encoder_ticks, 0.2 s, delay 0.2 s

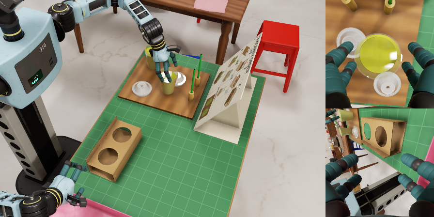R joints 19 54 1 95 -68 101 -71, 435 -283 178, -1 82 -57, 2 -57 -82, 59, tips 19 -38 120, 19 38 120, -19 38 120, -19 -38 120. L joints 88 73 -88 113 -105 77 -42, 504 325 137, 34 4 -94, 11 -99 0, 83, tips 19 51 132, 19 -49 133, -19 -49 132, -19 47 132. Torso joints 657. Base. Camera 853 -655 1125, -23 60 -77, 93 38 2
2262,2663,2061,3127,1272,3194,1245,59,19,-38,120,19,38,120,-19,38,120,-19,-38,120,3055,2880,1042,3335,852,2919,1568,83,19,51,132,19,-49,133,-19,-49,132,-19,47,132,657,0,0,2048

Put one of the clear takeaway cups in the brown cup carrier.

2262,2663,2062,3128,1272,3194,1246,59,19,-38,120,19,38,121,-19,38,120,-19,-38,120,3017,2888,1024,3338,822,2876,1575,92,19,54,131,19,-54,131,-19,-54,131,-19,54,131,657,0,0,2048
